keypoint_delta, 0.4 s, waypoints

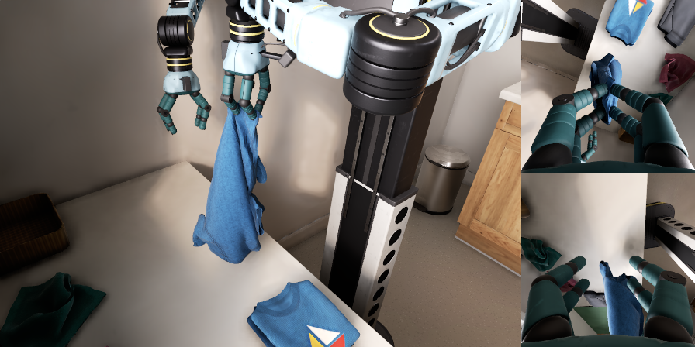R -175 452 875, 5 97 -22, 89 5 45, 57, tips 19 -37 131, 19 36 131, -19 36 131, -19 -36 131. L -18 320 687, 0 100 0, -47 0 -88, 0, tips 18 9 128, 19 -7 128, -19 -9 129, -19 7 128. Base. Camera 759, 1 56 83, 100 -3 0

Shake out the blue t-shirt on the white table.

R512508500495488472511491456t500499500i500502500m500502500r500498500 L482467482505501502492501498t501483491i500526484m500527483r500474483 B500500500
